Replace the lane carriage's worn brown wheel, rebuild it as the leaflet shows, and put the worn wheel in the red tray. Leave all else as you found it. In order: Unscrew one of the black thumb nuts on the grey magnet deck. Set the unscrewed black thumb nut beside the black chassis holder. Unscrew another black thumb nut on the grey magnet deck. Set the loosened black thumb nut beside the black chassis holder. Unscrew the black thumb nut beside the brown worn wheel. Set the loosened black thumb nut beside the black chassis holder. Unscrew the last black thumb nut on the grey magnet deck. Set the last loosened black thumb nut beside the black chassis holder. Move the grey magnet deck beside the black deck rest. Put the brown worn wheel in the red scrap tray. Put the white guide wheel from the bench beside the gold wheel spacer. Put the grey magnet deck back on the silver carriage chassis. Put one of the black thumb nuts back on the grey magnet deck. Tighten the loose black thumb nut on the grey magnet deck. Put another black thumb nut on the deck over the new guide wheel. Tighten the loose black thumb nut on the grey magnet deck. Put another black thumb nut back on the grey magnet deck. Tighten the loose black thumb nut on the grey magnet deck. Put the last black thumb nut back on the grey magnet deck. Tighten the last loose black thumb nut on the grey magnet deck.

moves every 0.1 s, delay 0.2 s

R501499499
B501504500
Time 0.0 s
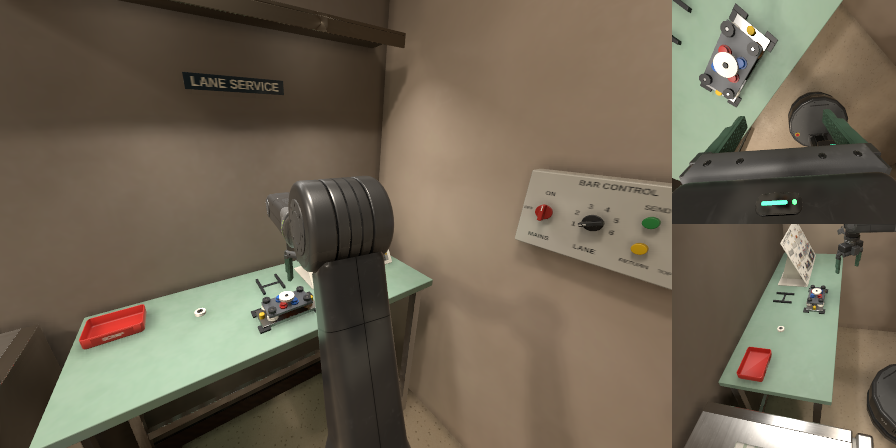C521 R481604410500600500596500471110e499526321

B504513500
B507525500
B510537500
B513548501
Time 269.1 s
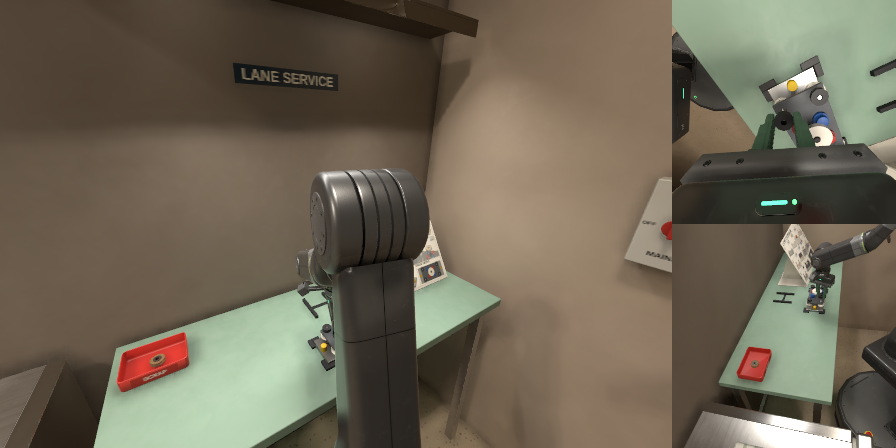C521 R500636391500600500464500593026e506523315

R500504499501448500500
R500503499500448500500
R500503499500449500500
R501502500500458500500
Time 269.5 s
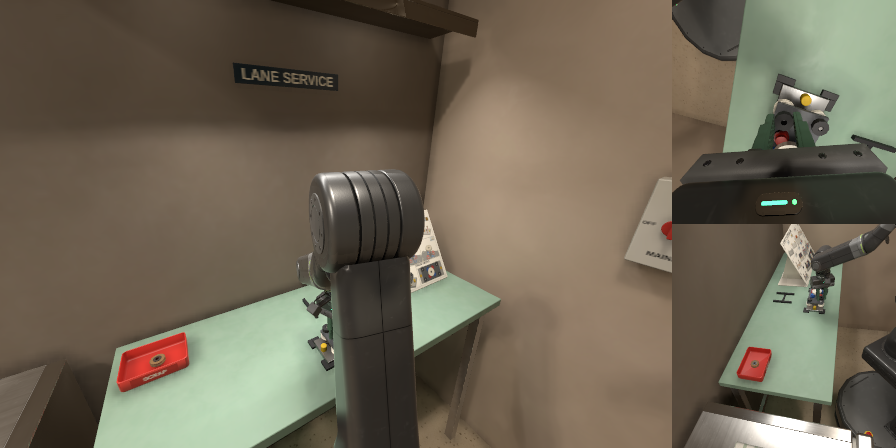C521 R500638391500600500408500540026e505523317

R501501499500470500500
R500500499500484500500
hold
hold
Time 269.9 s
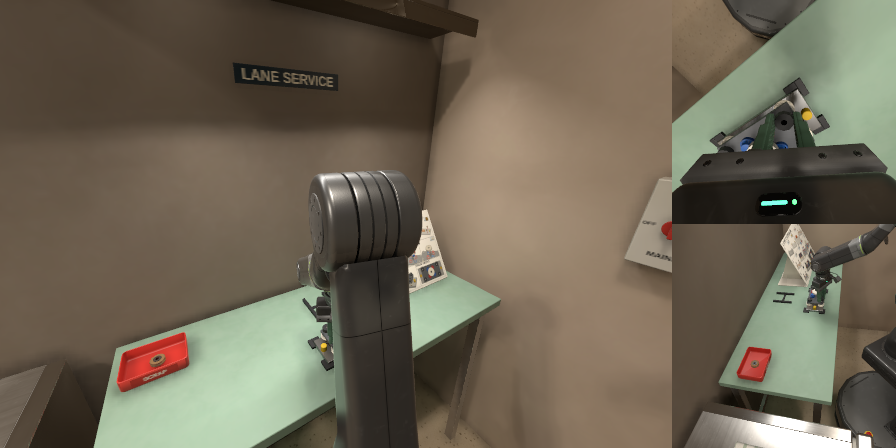C521 R500639391500600500400500494026e505524317

hold
R501502499
R501504499500505500500
R500502500500525500500
R500500500500547500500
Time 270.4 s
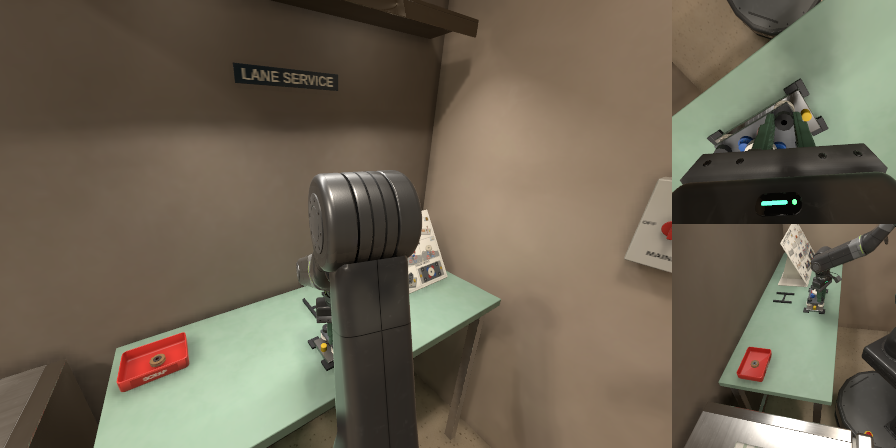C521 R500639390500600500400500495026e505524318

R500501500500557500500
R500501500500559500500
R500501500500559500500
R500501500500559500500
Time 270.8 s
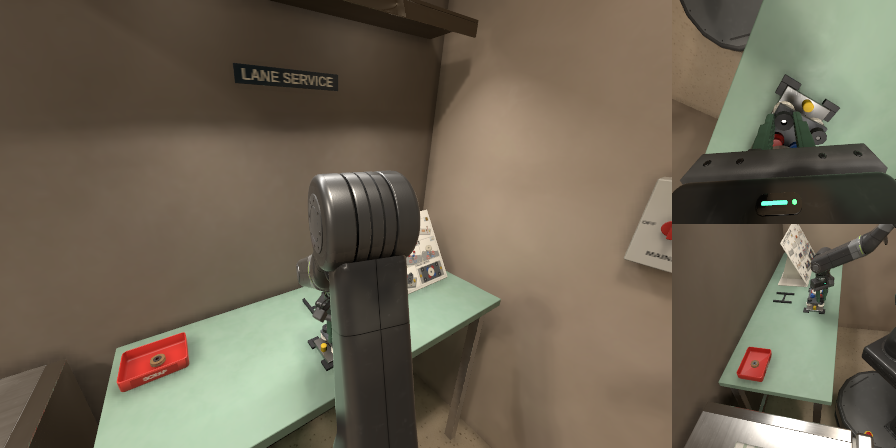C521 R500640391500600500420500560026e505524318

R500501500500559500500
R500501500500559500500
R500501500500559500500
R500501500500559500500
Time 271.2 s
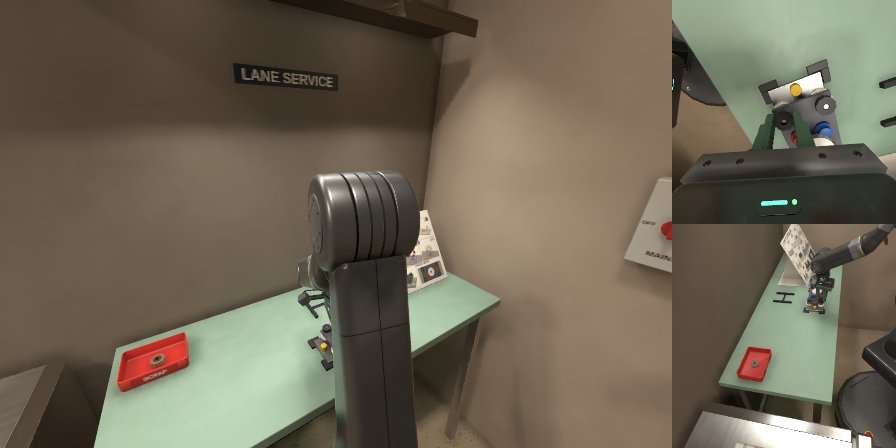C521 R500640391500600500496500600026e505524318

R500501500500559501500
R500501500500559501500
R500501500500559500500
R500501500500559500500
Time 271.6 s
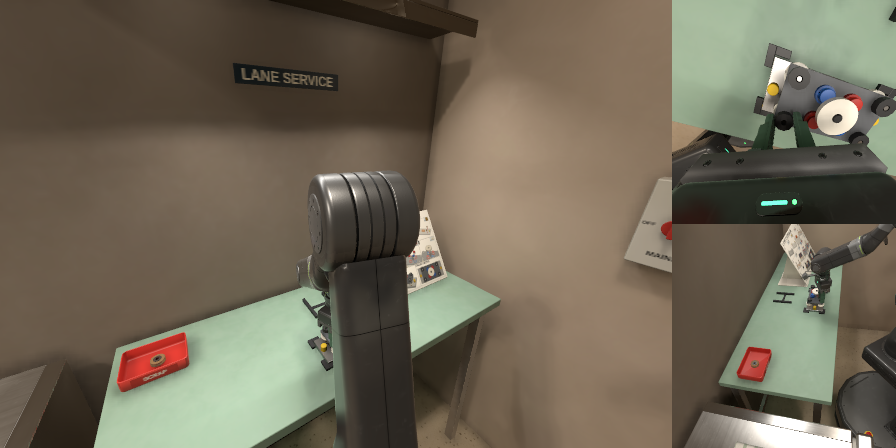C521 R500640391500600500575500566026e505524318

R500501500500559501500
R500501500500559501500
R500501500500559500500
R500501500500559501500
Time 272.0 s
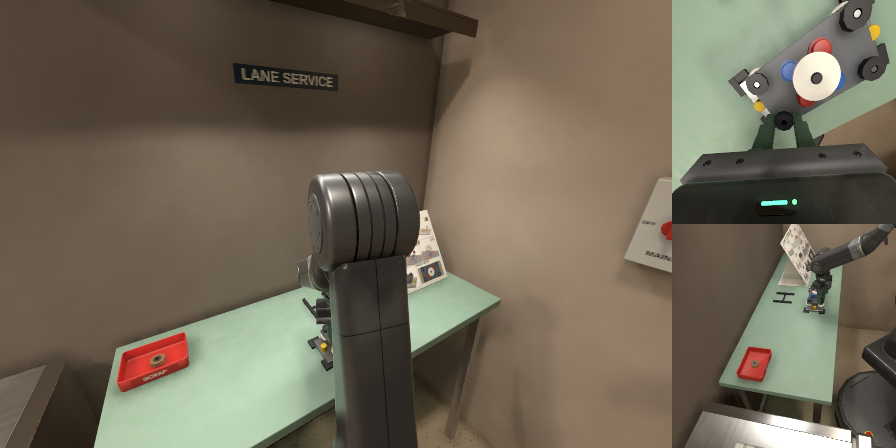C521 R500640391500600500599500483026e505524318

R500501500500559501500
R500501500500560500500
R500501500500560500500
R501501500500559501500
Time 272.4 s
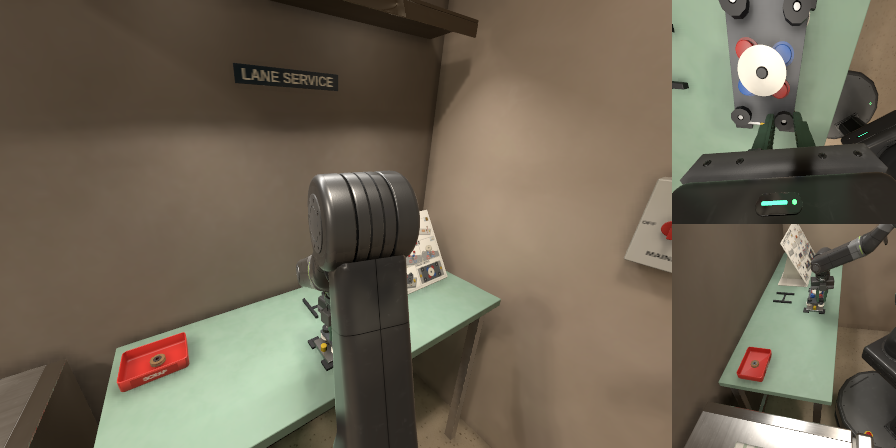C521 R500640391500600500548500412026e505524318

R501501500500559500500
R501501500500559500500
R500501500500559500500
R500501500500555500510
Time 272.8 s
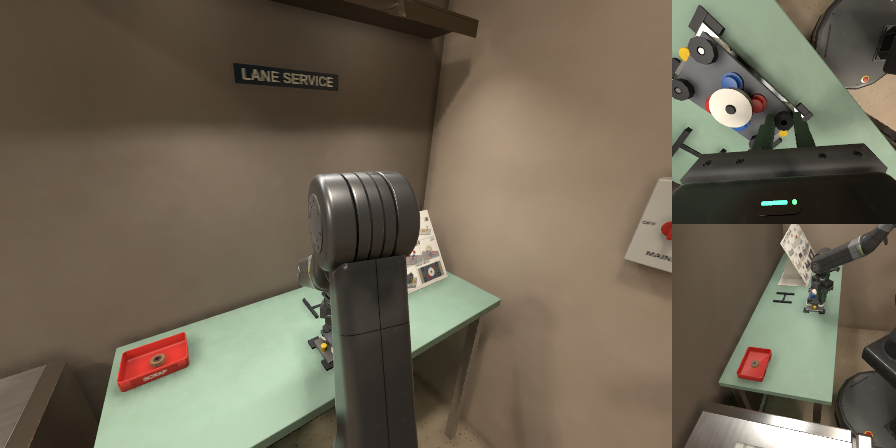C521 R500640391500600500462500408026e505524318

R500501500500535500507
R500501500500514500500
hold
R501499499
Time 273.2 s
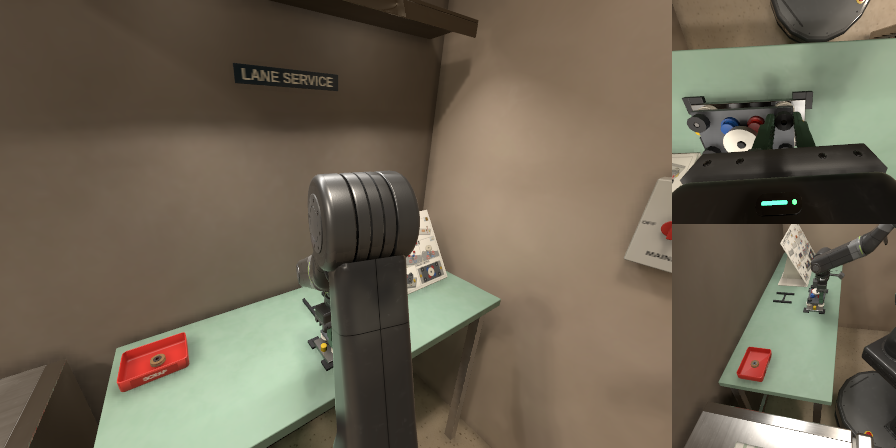C521 R500640391500600500414500449035e505524318

hold
hold
hold
hold
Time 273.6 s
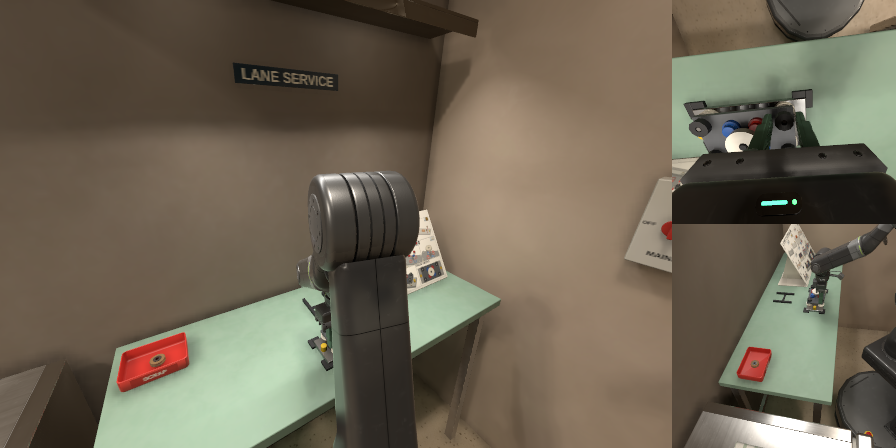C521 R500640391500600500413500450033e505524318

R500500499501475500500
R500500499501450500500
R500499499500442500500
R501499500500442500500
R501499500500441500500
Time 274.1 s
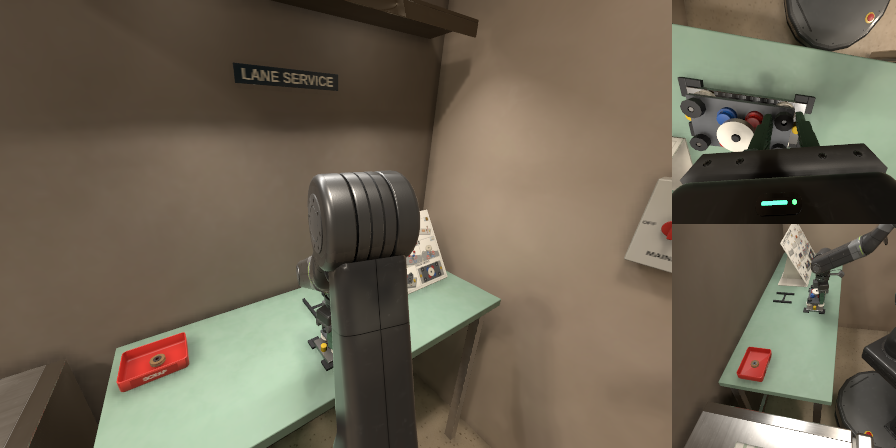C521 R500640390500600500446500416033e505524318

R500499499500441500500
R500500499500441500500
R500500499500441500500
R501499499500441500500
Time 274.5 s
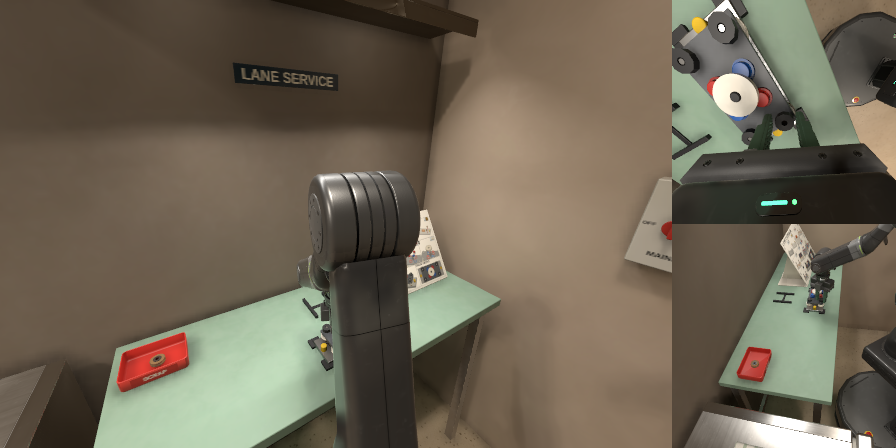C521 R500640391500600500532500405033e505524318

R501499499501441500500
R501499500501441500500
R500500500500441499500
R500500499500441499500
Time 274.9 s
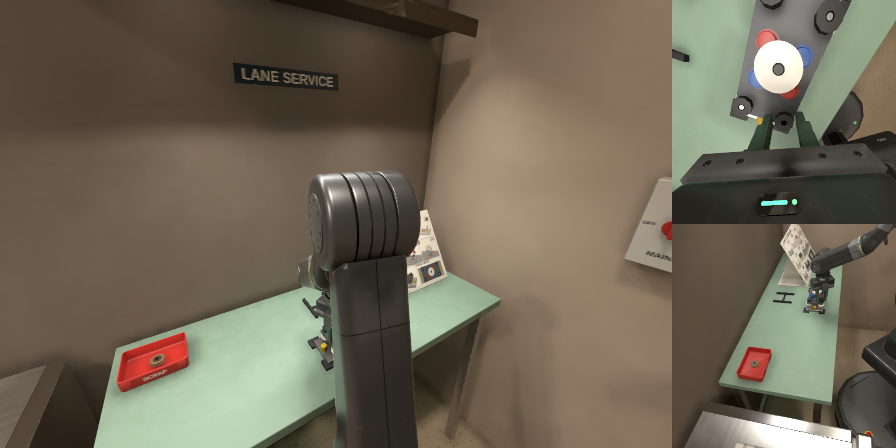C521 R501640390499600500594501465033e505524318

R500499499500441500500
R501499499500441500500
R501499499500441500500
R500500499500441500500
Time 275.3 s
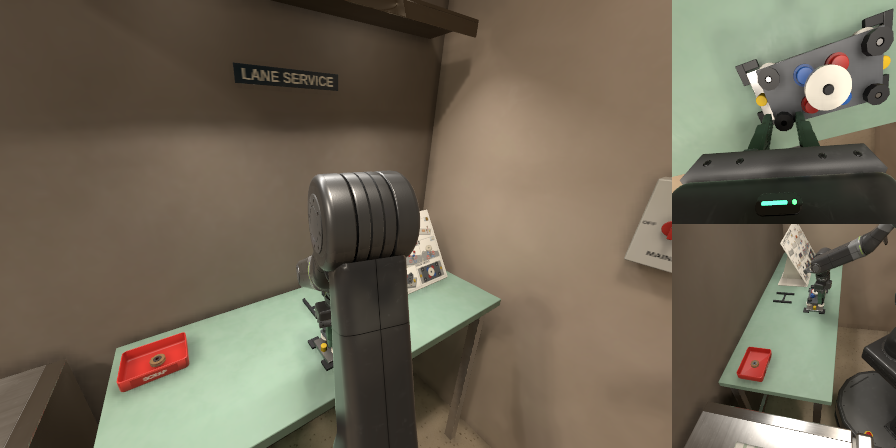C521 R500640391500600500586500552033e505524318

R500499500501441500500
R500499500501441500500
R501499499500441500500
R501500499500441499500
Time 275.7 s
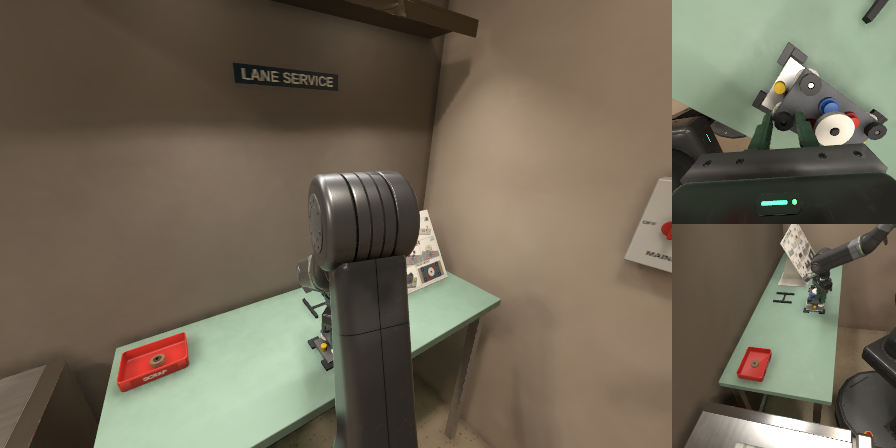C521 R500640391499600500513500599033e505524318

R500500499501441500500
R500499499501441500500
R501499499500441500467
R500499499500441500500
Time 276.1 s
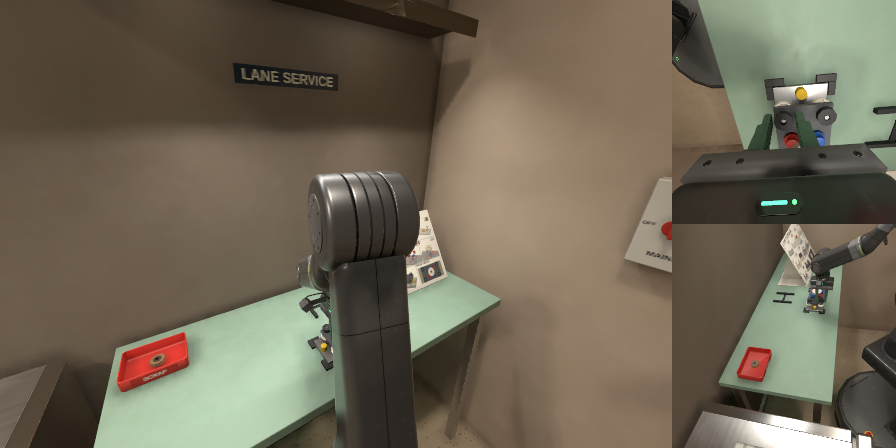C521 R500640391500600500431500572033e505524318

R500500500500445500500
R501499499501466500500
R501500499501493500500
R501500499500524500500
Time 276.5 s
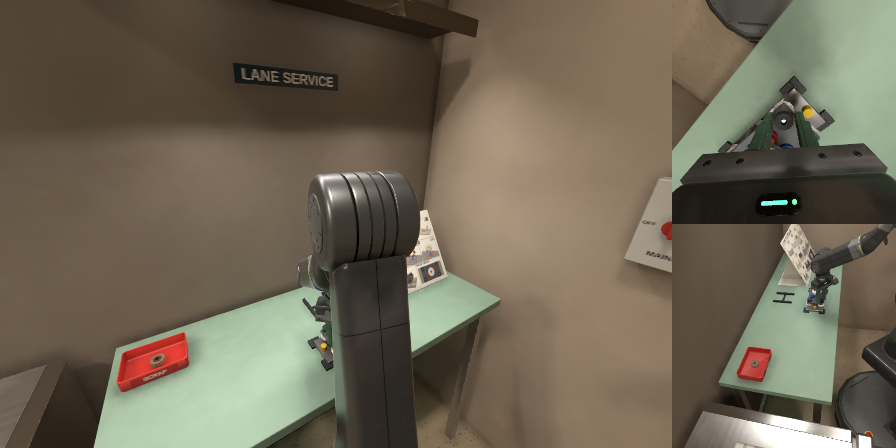C521 R500640391500600500400500498026e505524318

R500500499500548500500
R500500499500557500500
R500500499500558501500
R500500499500559500500
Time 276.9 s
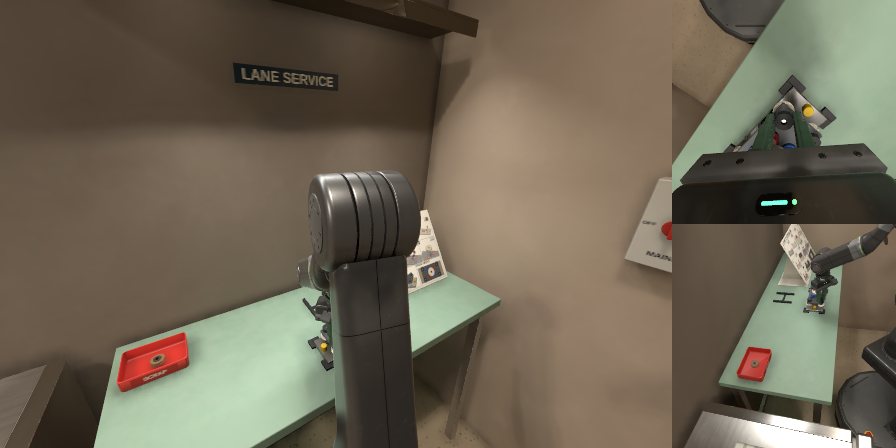C521 R500640391500600500409500541026e505524318

R500500499500559501500
R500500499500559501500
R500500500500559501500
R500500500500559501500
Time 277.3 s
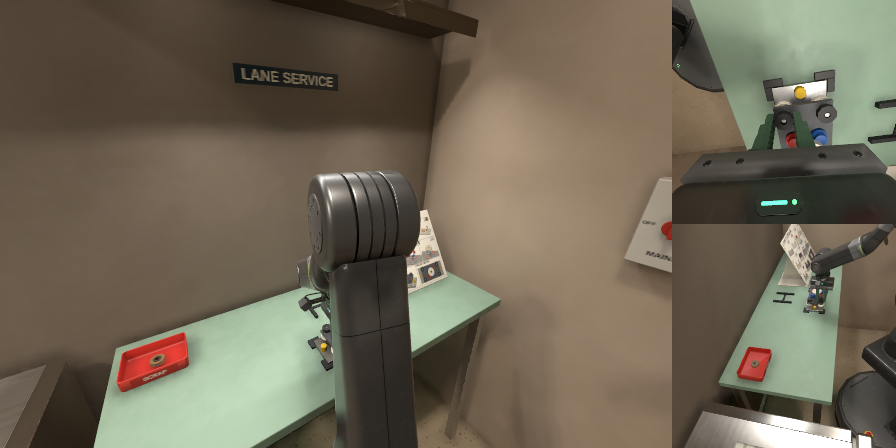C521 R500640391500600500475500597026e505524318

R500500500500559501500
R500500500500559501500
R500500500500559501500
R500500500500559501500
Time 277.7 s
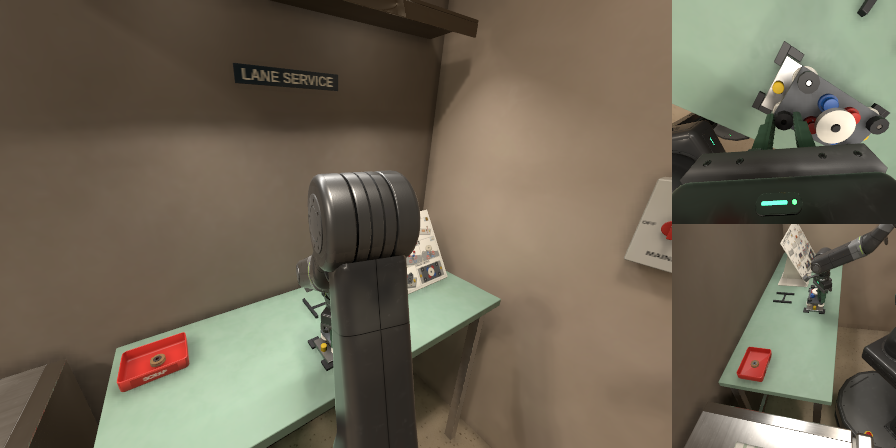C521 R500640391500600500560500580026e505524318

R500500500500558501500
R500500500500558501500
R500500500500559501500
R500500500500559501500
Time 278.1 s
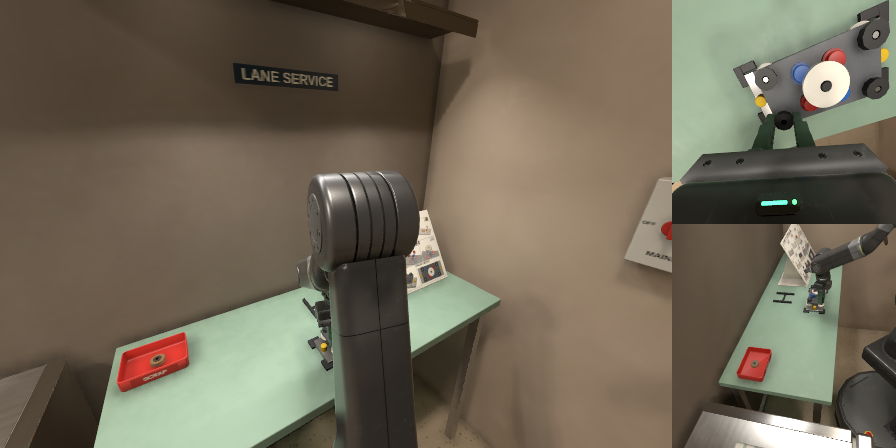C521 R500640391500600500600500505026e505524318

R501500500501559501500
R501500500501559501500
R501500500501559501500
R501500500501559501500
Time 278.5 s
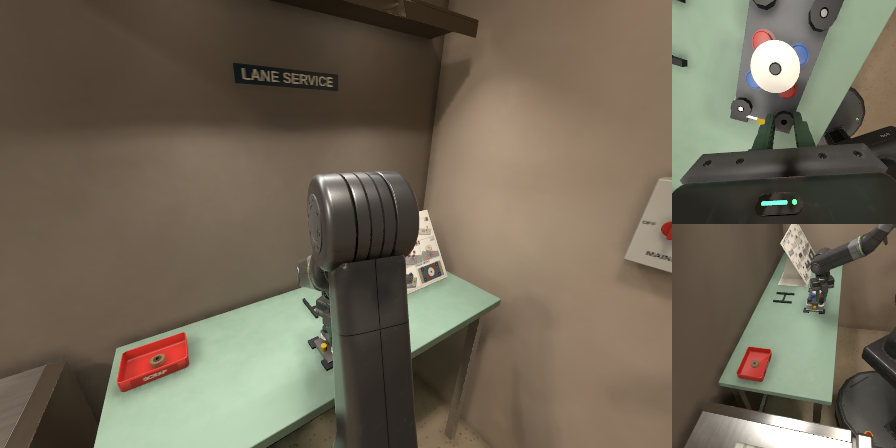C521 R500640391500600500566500425026e505524318

R501500500501559501500
R501500500501558500500
R501500500500558500500
R501500500500559500500
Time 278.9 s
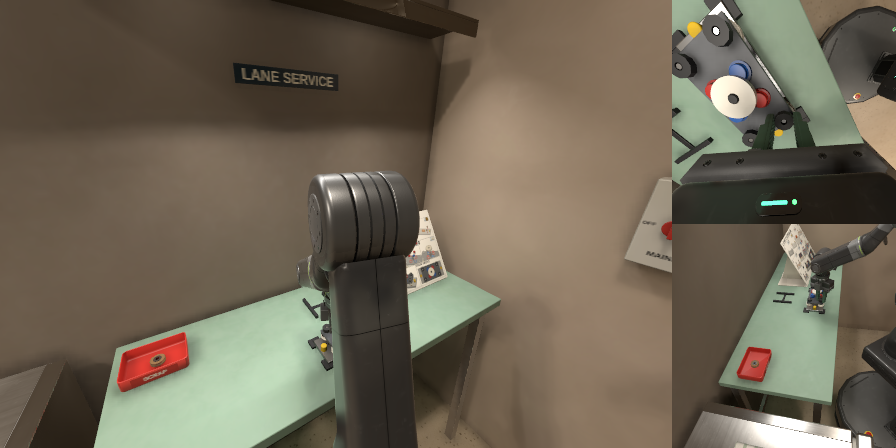C521 R500640391500600500483500401026e505524318

R501500500501555500510
R501500499501535500507
R501500499500514500500
hold
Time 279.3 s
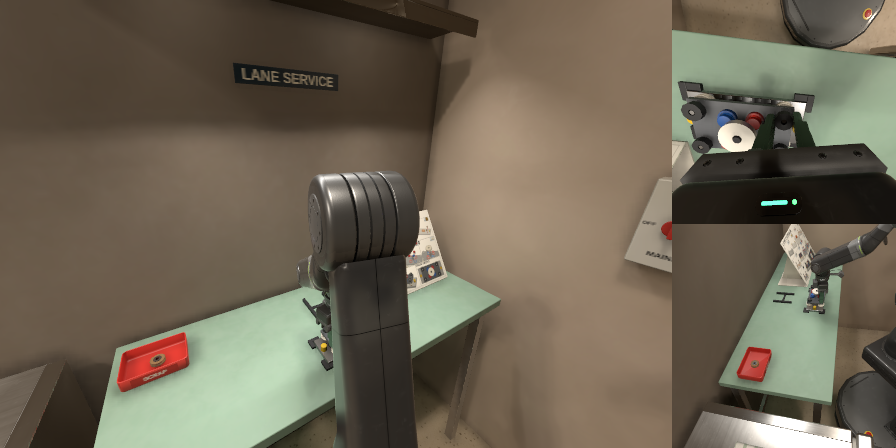C521 R500640391500600500416500445026e505524318

hold
hold
hold
hold
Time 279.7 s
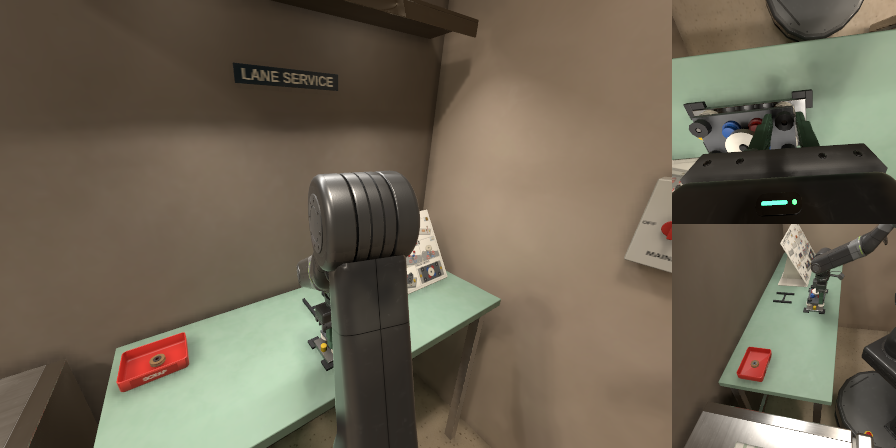C521 R500640390500600500413500450033e505524318

hold
R500499500500475500500
R500499500500450500500
R500499499500442500500
R501499499501441500500
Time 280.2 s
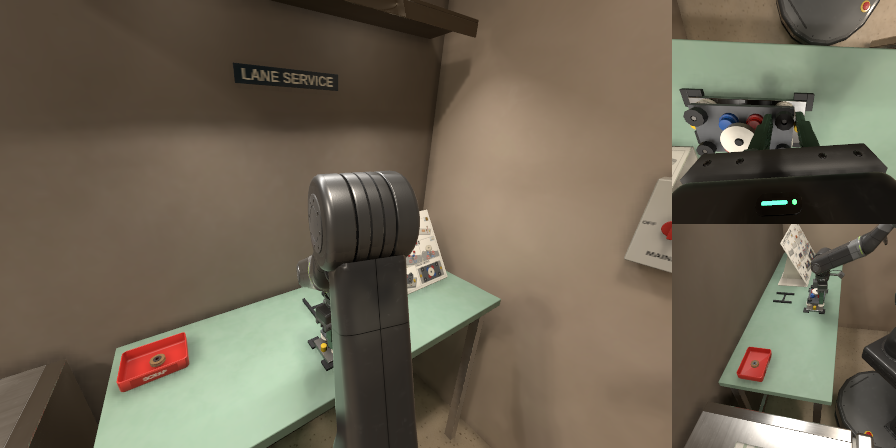C521 R500640391500600500437500422033e505524318

R501500499501441500500
R500500499500441500500
R500499499500441499500
R500499500500441499500
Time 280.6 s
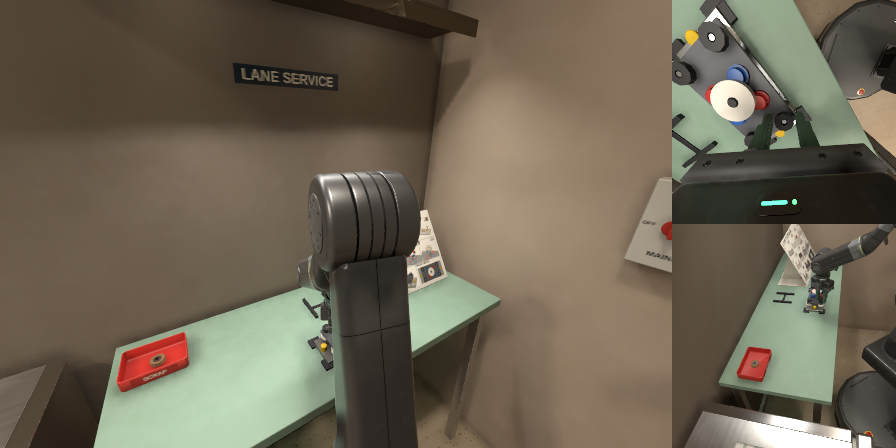C521 R500640391500600500521500402033e505524318

R500499499500441500500
R501500499500441500500
R501500499500441500500
R500499500500441500500
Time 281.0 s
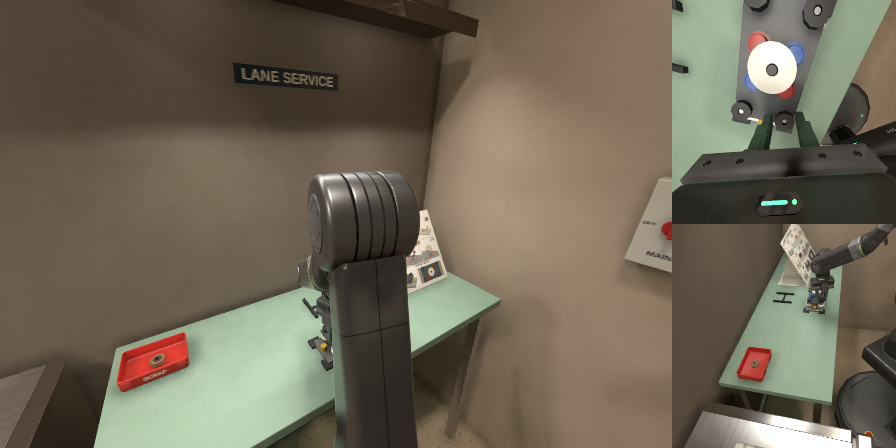C521 R500640390500600500589500455033e505524318

R500499500500441500500
R501499499500441500500
R501500499500441499500
R500499499501441499500
